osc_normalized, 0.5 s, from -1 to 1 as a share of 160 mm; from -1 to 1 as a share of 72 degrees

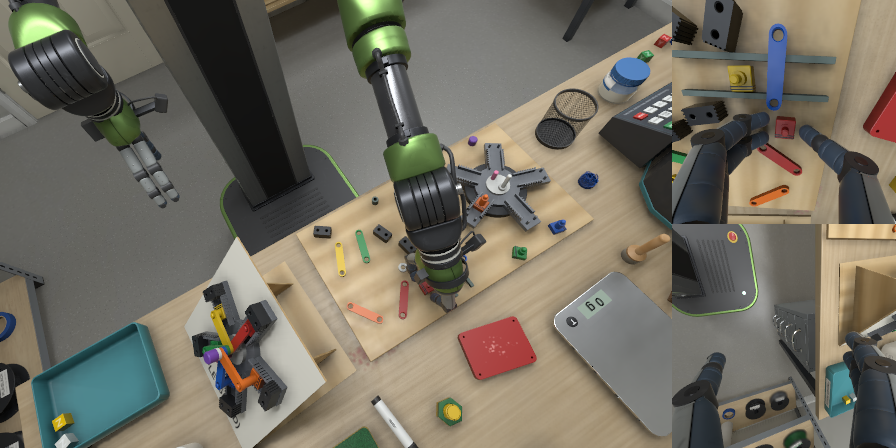R 191 -221 164, 29 0 -96, 96 0 29, 126, tips 0 -75 146, 12 74 147, -12 74 147. L 585 104 28, -3 0 -100, 100 -5 -3, 32, tips 0 25 146, 12 -24 147, -12 -24 146. Base. Camera 685 -86 697, -40 15 -90, 50 86 -8

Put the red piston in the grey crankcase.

[0.000, 0.000, 0.000, 0.000, 0.000, 0.000, -1.00, 0.000, 0.000, 0.000, 0.000, 0.000, 0.000, 0.000, 0.000, 0.000, 0.000, 0.000, 0.000, 0.000, 0.000, 0.000, 0.79, 0.000, -0.068, -0.003, 0.000, 0.057, -0.003, 0.000, 0.061, -0.005, 0.000, 0.000, 0.000]
